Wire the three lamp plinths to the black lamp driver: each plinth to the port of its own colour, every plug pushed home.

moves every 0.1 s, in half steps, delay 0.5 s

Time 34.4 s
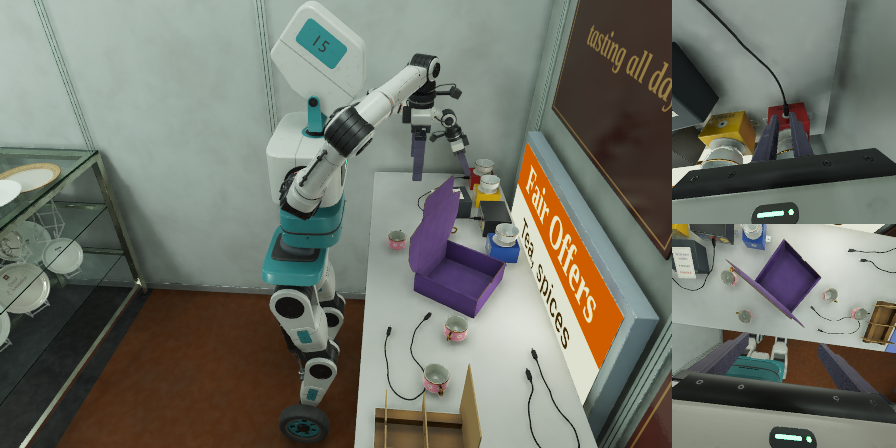C534 R553650531500600500490500400128e507598473 L635739686540592496510500600020e535660688

L493504400502500516500
L498514403500500516500
L502526410500500516500
L503554429500500516500
L501578450500500515500
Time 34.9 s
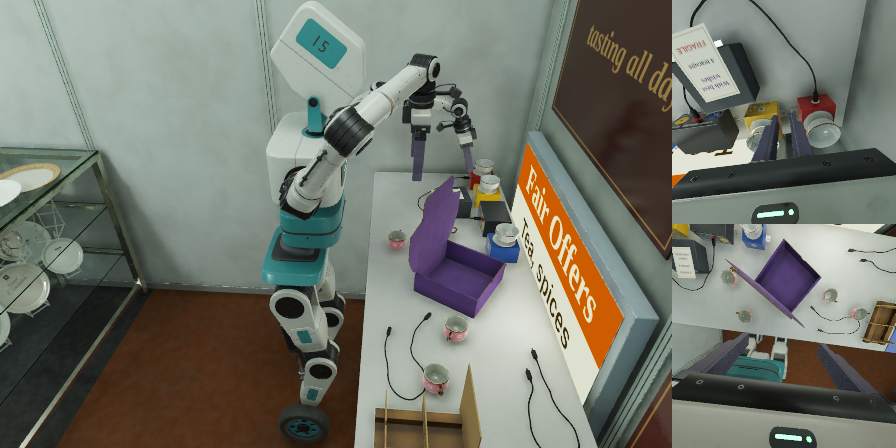C534 R553651531500600500490500400128e507598473 L631727665526596498509500600012e541652683

L498586471502500514500
L498578484501500512500
L498560492500502508500
L498540499501502504500
L498518501501500502500
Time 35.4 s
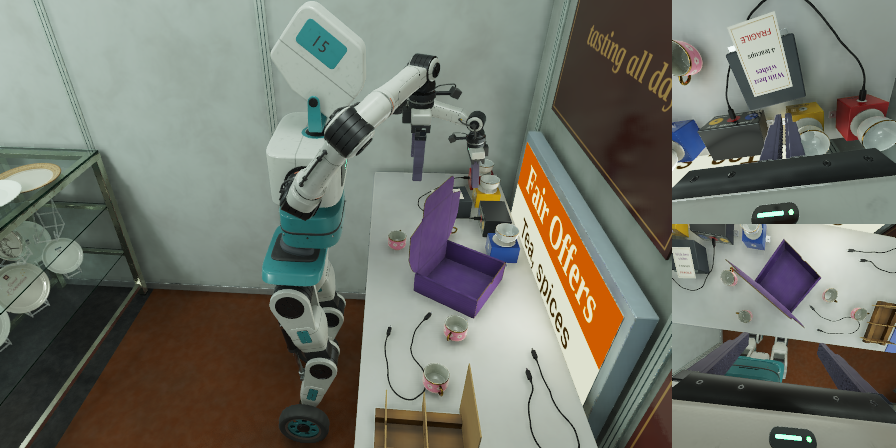C534 R553650531500600500490500400128e507598473 L631733641510599499509500600006e554653666

L500506500
hold
hold
hold
L492498500
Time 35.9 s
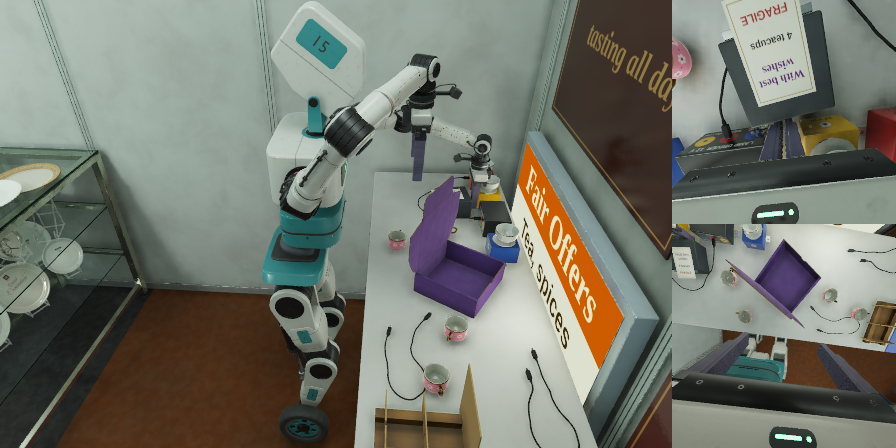C534 R553651531500600500490500400128e507598473 L630752636500600500510500599006e559665653

L481498499
L473500499
L458500499
L449502502
L442508501
